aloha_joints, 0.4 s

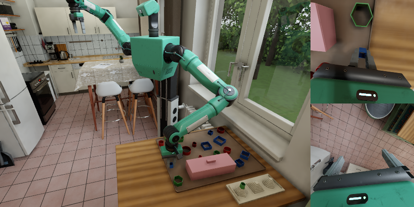R joints 5 128 23 103 -45 104 -154, 397 -419 709, 0 0 -100, 0 100 0, 110. L joints 18 64 -44 96 -119 71 74, 463 476 46, -1 0 -100, 76 -65 -1, 19. Torso joints 853. Base. Camera 996 850 757, -66 -60 -45, -66 75 -2
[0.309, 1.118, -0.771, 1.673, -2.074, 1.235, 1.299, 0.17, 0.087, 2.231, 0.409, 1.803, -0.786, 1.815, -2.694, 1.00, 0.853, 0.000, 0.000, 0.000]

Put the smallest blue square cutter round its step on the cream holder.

[0.215, 1.359, -0.706, 1.815, -1.911, 1.166, 1.298, 0.12, 0.087, 2.231, 0.409, 1.803, -0.786, 1.814, -2.694, 1.00, 0.853, 0.000, 0.000, 0.000]
